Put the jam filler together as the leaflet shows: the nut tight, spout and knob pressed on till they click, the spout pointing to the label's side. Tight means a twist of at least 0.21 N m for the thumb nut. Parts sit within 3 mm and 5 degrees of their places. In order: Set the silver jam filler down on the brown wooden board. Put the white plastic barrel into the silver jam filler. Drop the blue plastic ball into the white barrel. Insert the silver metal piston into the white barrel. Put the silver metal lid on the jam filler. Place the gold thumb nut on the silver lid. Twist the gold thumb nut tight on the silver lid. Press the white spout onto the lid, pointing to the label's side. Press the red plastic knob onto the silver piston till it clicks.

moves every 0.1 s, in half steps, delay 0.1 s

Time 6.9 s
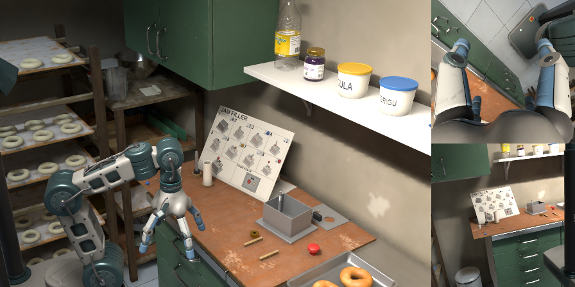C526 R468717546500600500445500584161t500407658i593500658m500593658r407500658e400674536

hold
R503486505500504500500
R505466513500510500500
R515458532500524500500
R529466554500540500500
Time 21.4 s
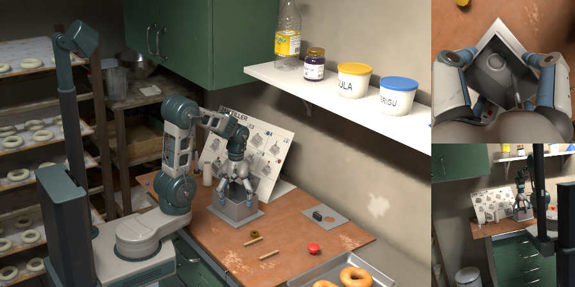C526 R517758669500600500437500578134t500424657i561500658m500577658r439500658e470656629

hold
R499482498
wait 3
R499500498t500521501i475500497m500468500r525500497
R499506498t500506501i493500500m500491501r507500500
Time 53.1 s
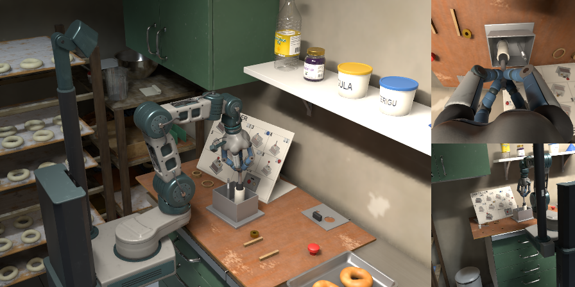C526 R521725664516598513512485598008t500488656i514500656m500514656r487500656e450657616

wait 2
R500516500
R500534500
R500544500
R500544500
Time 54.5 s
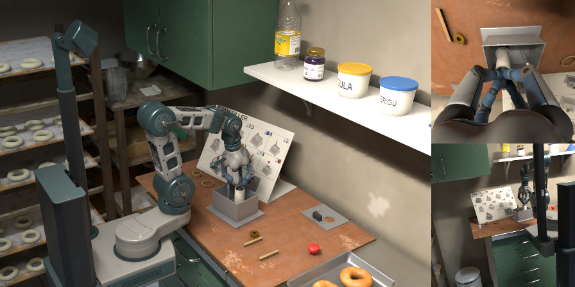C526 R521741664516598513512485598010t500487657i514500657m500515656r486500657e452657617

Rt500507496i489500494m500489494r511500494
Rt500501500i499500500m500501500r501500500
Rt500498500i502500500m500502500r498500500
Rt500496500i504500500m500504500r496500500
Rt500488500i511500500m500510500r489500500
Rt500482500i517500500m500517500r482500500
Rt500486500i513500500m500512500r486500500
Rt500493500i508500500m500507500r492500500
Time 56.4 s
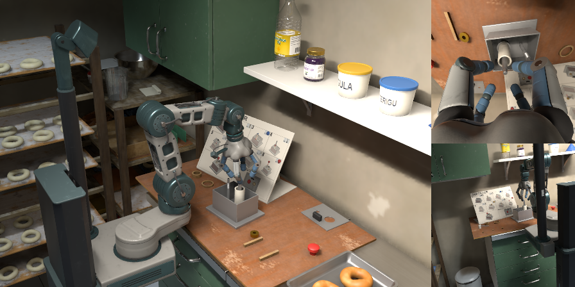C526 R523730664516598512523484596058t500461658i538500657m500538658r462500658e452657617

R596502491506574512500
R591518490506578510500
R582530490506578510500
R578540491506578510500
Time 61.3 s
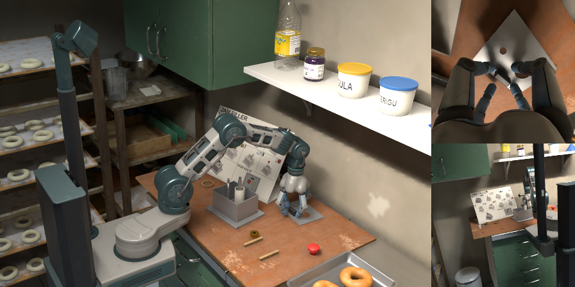C526 R572772665500600500546500411050t500466657i535500657m500534658r465500657e510678642

Rt500512500i488500500m500487500r513500500
Rt500499500i488500500m500500499r513500500
Ri489500500r512500500
Rt500513494i490500494m500481491r510500494
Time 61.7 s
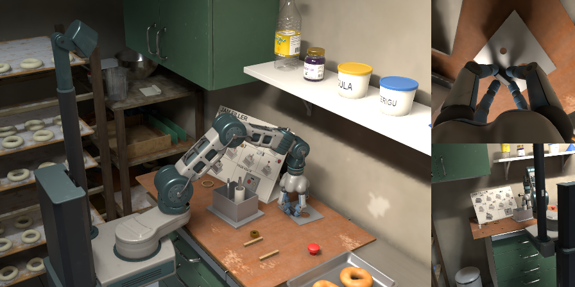C526 R572771665500600500546500411036t500473659i520500658m500528660r480500658e510678642

R500502500t500523490i481500486m500468485r518500486
Rt500523490i481500485m500467484r519500485
Rt500521491i485500490m500469486r516500489
R500488500t500521490i485500490m500469484r516500489
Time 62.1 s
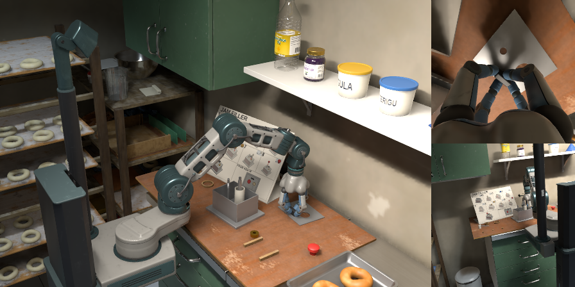C526 R572772665500600500546500411034t500474658i513500655m500527658r485500655e510678642

R500470500t500522490i484500490m500468484r517500489
R493448496i483500489m500467482
R480428489t500523489m500466482r517500489
R461412481500502500500t500525487i480500486m500463479r520500487
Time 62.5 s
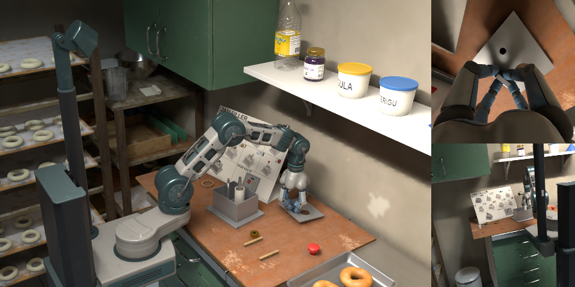C526 R572766665500600500546500411034t500474658i513500655m500527658r486500654e508676641

R440404476t500527486i477500484m500460476r523500485
R421402476
R408406481500498502500e401450485
R402410490500494502500
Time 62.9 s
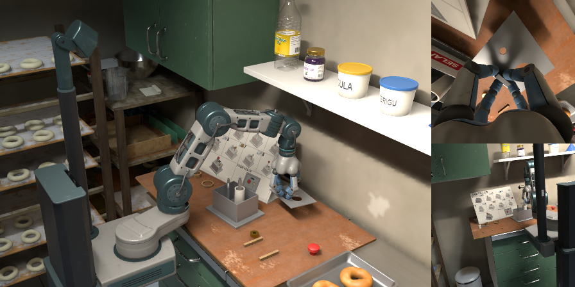C526 R560747661501600500545500411033t500475658i513500654m500527658r486500654e494665637

R399416503498492501500
R397424511498490501500
R398434513500488502500
R400450514500486502500
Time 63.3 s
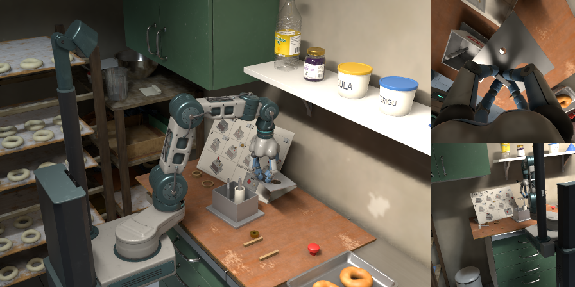C526 R540730661501600500550500413033t500475658i513500654m500527658r486500654e472657635

R407468511500486502500t500527485m500459475r522500485
R416486509500486502500
R424500507500488502500
R437512504500490502500
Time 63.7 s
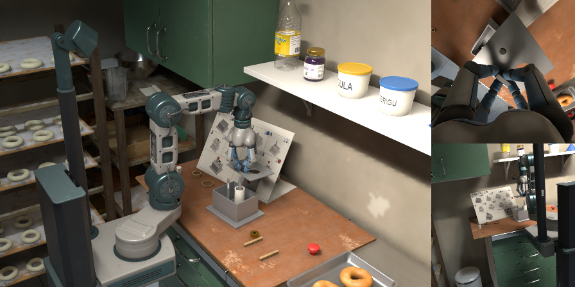C526 R520723663501600500558500419033t500475658i513500654m500527658r486500654e455655632

R454520504500492502500
R470526503
R487528501500498500500i478500485m501459474r522500486
R496528499
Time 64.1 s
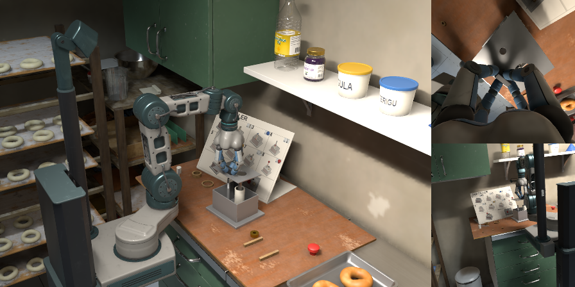C526 R510727664500600500562500422033t500475657i513500654m500527658r486500654e447656630

R500526500
R500526500
R500528500
R500522500t500528485i479500486m501459474r521500487
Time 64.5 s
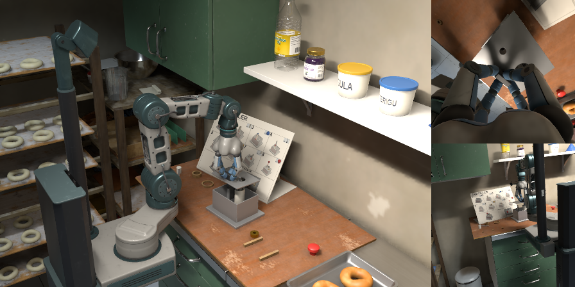C526 R510734664500600500563500422033t500475657i513500654m500527658r486500654e447656630

hold
hold
hold
R500500498
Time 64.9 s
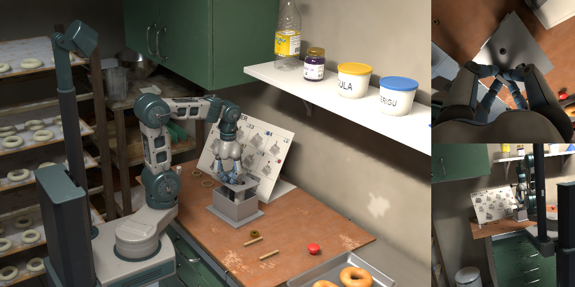C526 R510736664500600500563500422033t500475658i513500654m500527658r486500654e448656631

R499506498m501458473
R498510500
R498510500
R500508500
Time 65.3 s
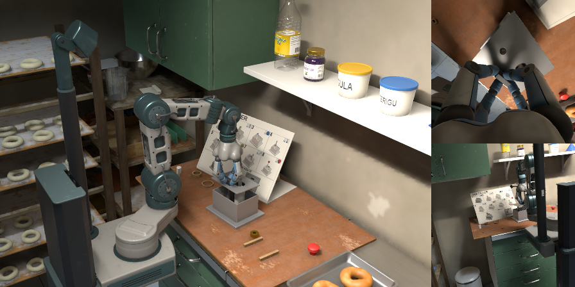C526 R509737664500600500563500422033t500475658i513500654m500527658r486500654e447656631

R500508500m501458473r520500488
R500510500
R500510500
R500510498
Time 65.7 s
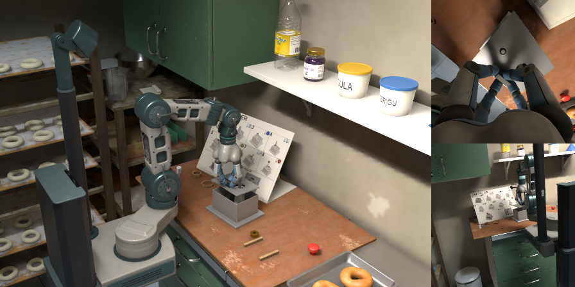C526 R509740664500600500563500422033t500475658i513500654m500527658r486500655e448656631

R500508498t500528484i480500487m501458472
R500508500
R500510500
R500510500
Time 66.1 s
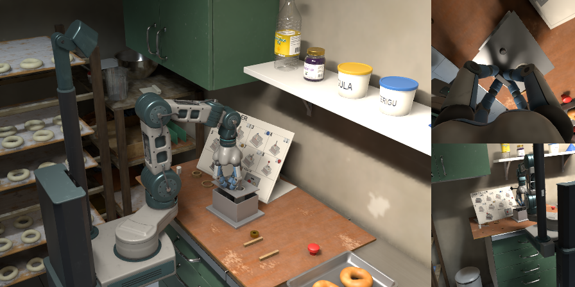C526 R509742664500600500563500422033t500475657i513500654m500527658r486500655e448656631

R500510500m501458472r519500488
R500508500m501457472
R500508500m501457472
R500510500i480501488m501457472r519501489
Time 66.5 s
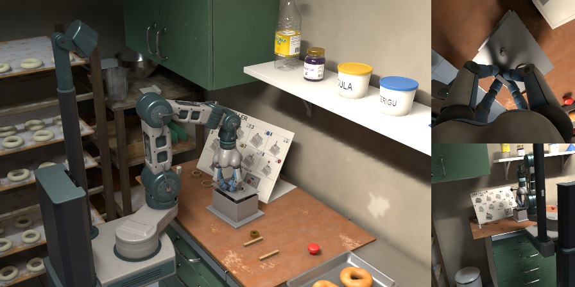C526 R509744664500600500563500422033t500475657i513500654m500527658r486500654e449655632

R500510500m501457472
R500510500m501457472
R500508498m501457472
R500508498m501457472
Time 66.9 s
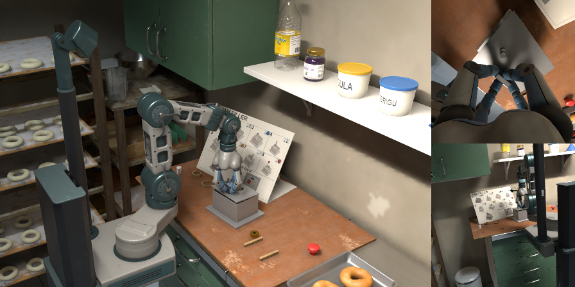C526 R509747664500600500563500422033t500475657i513500655m500527658r486500655e450655632

R500510500t500529484m501457471
R500508500i481501488m501457471
Ri481501488m501457471r519501489
Ri481501488m501457471r519501489
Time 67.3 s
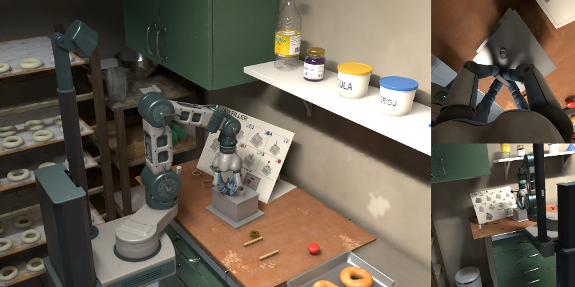C526 R509748664500600500563500422033t500475657i513500655m500527658r486500655e451655632

Rm501457471r519501489
Rm501457471r519501489
R500500500t500522489i486501492m501466480r514501492
Rt500508497i495500498m500487495r505500498
R500498500t500499500i501500500m500501500r499500500
Rt500497500i503500500m500503500r497500500
Rt500497500i503500500m500503500r497500500
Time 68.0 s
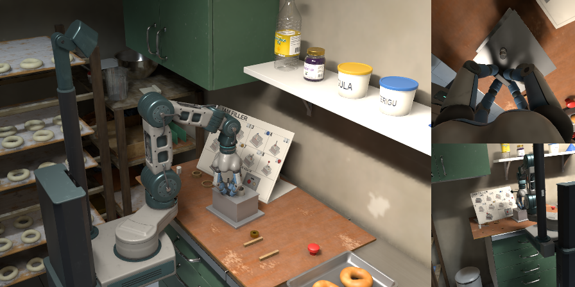C526 R509748664500600500563500422037t500473658i515500655m500529659r484500656e451655632

hold
hold
Rt500502500i507500501m500498500r494500501
R500490500t500500499i510500501m500499499r491500501
R500474500i510500502m500499499r491500502
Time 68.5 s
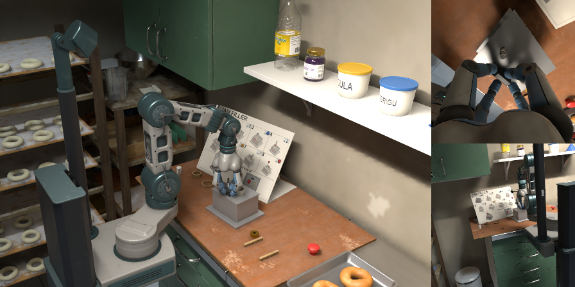C526 R509748664500600500563500422041t500471658i518500655m500530659r481500656e450655632

R499450498500494500500r494500501
R497430495500482500500
R507424477500466500500
R526432449498450501500i501500500
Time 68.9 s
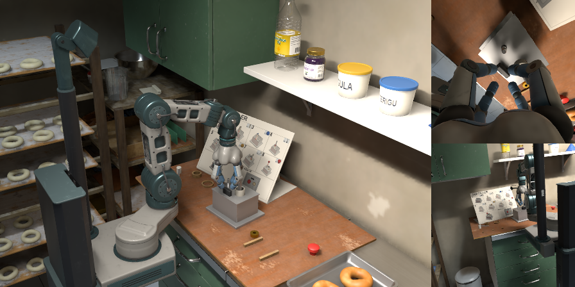C526 R509737663501600501569500428040t500471657i528500657m500529658r472500657e446656629

R546464424498436501500i501500500
R556508418500428502500
R556544425500424502500
R550560436500424500500
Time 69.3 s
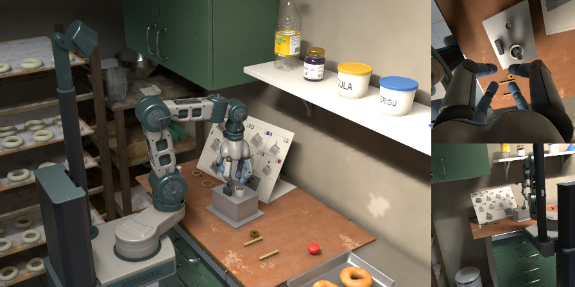C526 R517731650500600500592500461040t500471657i528500657m500529658r472500657e450656625

R543564446500426500500
R537566455499432498500
R533566463499438498500
R528566466500444500500
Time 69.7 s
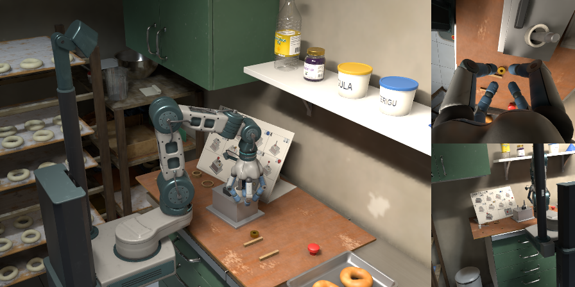C526 R526744638500600500599500513040t500471657i529500657m500529658r472500657e461656621

R523564470500450500500
R520562476500460498500
R514554485500470498500
R510546490500478498500
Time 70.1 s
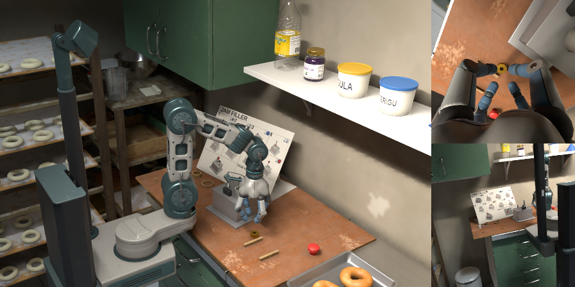C526 R532758632499600500588500547040t500471657i529500657m500529658r472500657e472656619

R506532493500488500500
hold
R500502500500498498500
hold
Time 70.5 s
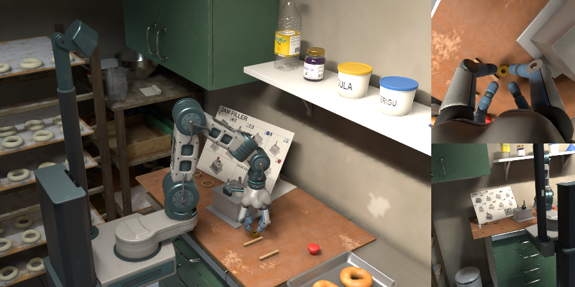C526 R533765630499600500582501557040t500471657i529500657m500529658r472500657e477656619

hold
Rt500497500i504500500m500503500r506500501
Rr510500497
Rr513500494
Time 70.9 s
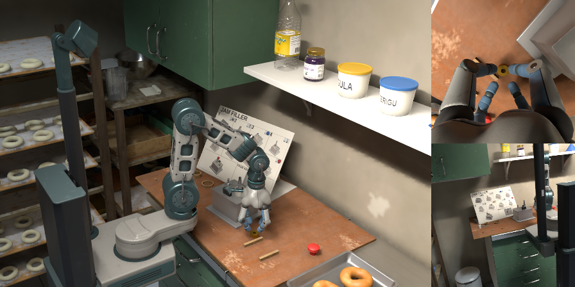C526 R533765631500600500582500557041t500470657i529500657m500530658r472500658e477656619

Rr513500494
Rr513500493
Rr512500493
Rr512500492
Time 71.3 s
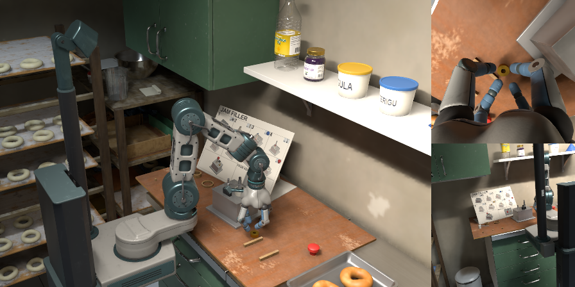C526 R533765631500600500582500557046t500468657i532500657m500532658r488500652e477656619

Rr511500492
Rr511500491
Rr511500491
Rr510500490
